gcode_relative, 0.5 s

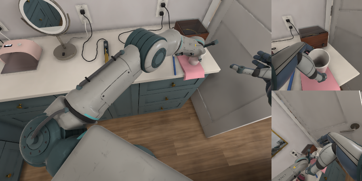R 520 -146 321, 54 80 -28, 83 -56 0, 93, tips 15 -10 122, 21 103 119, 4 105 123, -13 105 119, -28 101 98. L 779 -22 81, 33 -45 -83, -82 -57 -1, 77, tips 16 0 123, 21 -93 122, 4 -91 123, -13 -88 120, -27 -85 106. Camera 109 32 607, 44 24 -86, 48 -88 0

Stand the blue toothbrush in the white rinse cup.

T2 G91 G1 X-17.3 Y26.2 Z53.2 A0.0 B0.0 C0.0 S93.1
T2 M100 (thumb) -0.1 -0.2 0.3
T2 M100 (index) 0.1 -0.3 0.0
T2 M100 (middle) 0.0 -4.4 0.0
T2 M100 (ring) -0.1 -5.1 0.2
T2 M100 (little) -1.2 -7.1 -2.4
